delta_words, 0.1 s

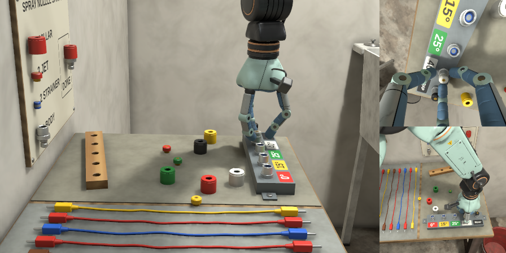R 142 322 905, 0 100 0, -98 0 18, 27, tips 0 -21 147, 18 11 146, -19 11 147. Camera 373, 1 33 94, 100 -2 0

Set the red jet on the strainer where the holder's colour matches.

R left 2 up 11 open 2t500498500i500500500m499501500
